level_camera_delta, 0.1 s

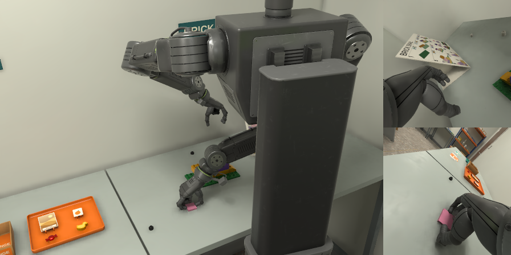R -30 821 978, -1 100 0, -93 -1 -36, 16, tips 14 19 90, 14 59 90, 5 37 57, -8 34 52, -17 33 47. L 76 665 1319, 0 100 1, -92 0 -39, 54, tips 12 -5 104, 20 -73 106, 5 -72 105, -9 -34 55, -18 -33 50. Base. Camera 817, -2 46 89, 100 3 0

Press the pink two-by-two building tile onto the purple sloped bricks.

R503473505500500500485t501507499i501492499m500500498r500500498l500500499 L499500500500500500501t500500500i500500500m500499500r500500500l500500499 B500500500
